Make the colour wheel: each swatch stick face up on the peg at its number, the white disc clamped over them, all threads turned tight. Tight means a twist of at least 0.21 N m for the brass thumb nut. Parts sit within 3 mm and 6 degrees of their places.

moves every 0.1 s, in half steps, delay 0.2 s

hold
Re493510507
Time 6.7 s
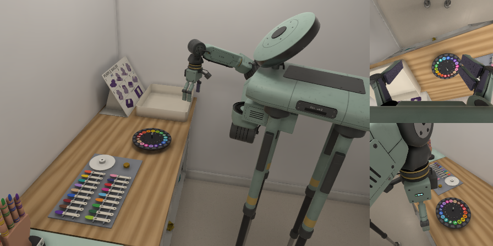C531 R520646563500600500455500411120e601618587

Re480530520
Re471544529
Re476534521
hold
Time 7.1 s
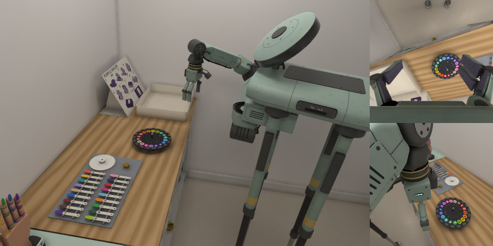C531 R520646563500600500455500411120e599621589

hold
hold
B501502506
B502507519
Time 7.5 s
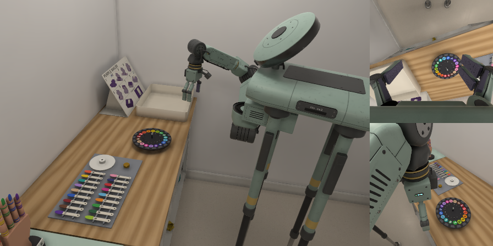C531 R520646563500600500454500411120e596625592

B503513536
B505519551
B506523562
B506525567
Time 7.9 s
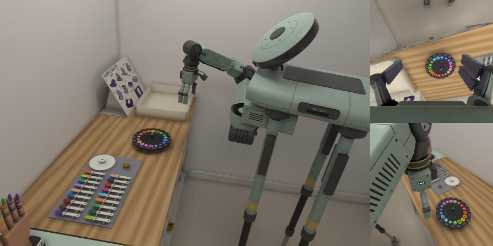C531 R515646556500600500459500409120e589625588

B505525567
B505523562
B505519552
B504513537
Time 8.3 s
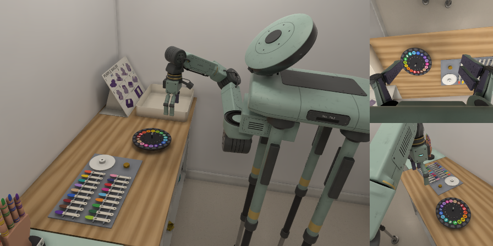C531 R495646522500600500479500402120e564625571

B502507520
hold
hold
hold
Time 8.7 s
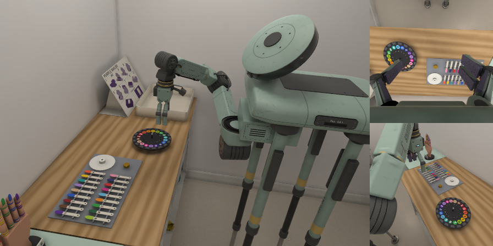C531 R488646505500600500488500401120e550625558

hold
hold
R500500500500500500460
R500500500500500500460e508492497
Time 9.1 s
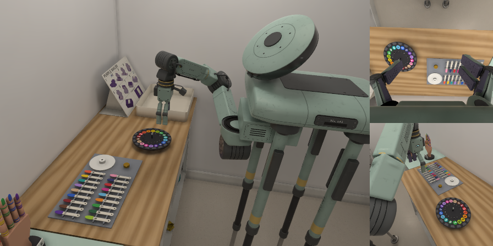C531 R489646506500600500488500401120e551625558

R500500500500500500460e514486496
R500500500500500500460e509488496
R500500500500500500460
R500500500500500500460
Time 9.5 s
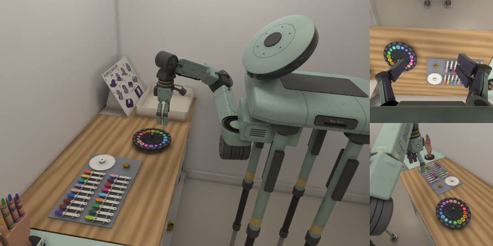C531 R489646506500600500488500401105e552623558

R500500500500500500460
R500500500500500500460
R500500500500500500460
R500500500500500500460
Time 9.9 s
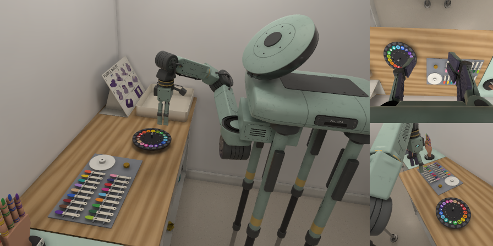C531 R489646506500600500488500401069e552623557

R500500500500500500462
hold
hold
hold
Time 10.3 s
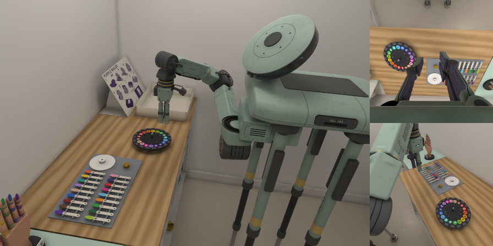C531 R489646506500600500488500401037e552623558

hold
hold
R500500500500502500500
R496500498500508500500e513478491
R489504495500520500500e516470487
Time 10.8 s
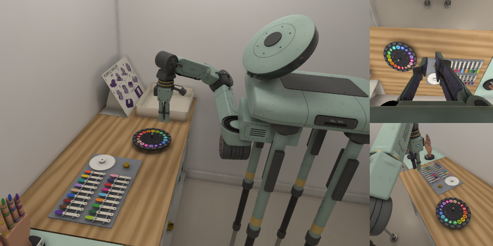C531 R489646506500600500488500401017e552623558

R479512490501542502500e506472487
R470524484501562504500e487486492
R462538479502576503500e472498497
R457546478502586503500e463500496
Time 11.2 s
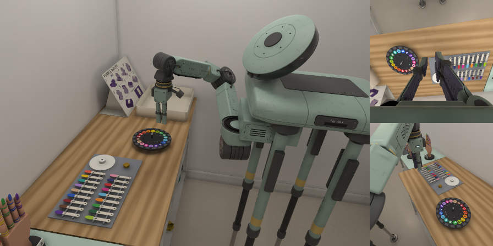C531 R487648505500600500472500404017e554618555

R457548478502590503500e461496492
R456548477503592505500e459494489
R457548478505590504500e448504491
R457550478504590502500e438520493
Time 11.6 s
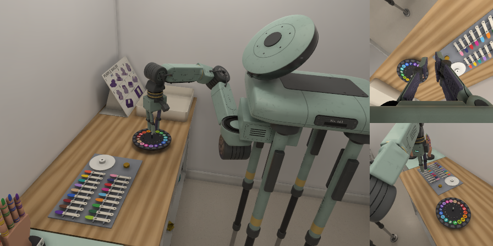C531 R477658500499600503418501442017e547617554

R456548477504590502500e437520492
R457550476504592502500e436522490
R457548476504592502500e443508483
R458548477503590501500e445514482
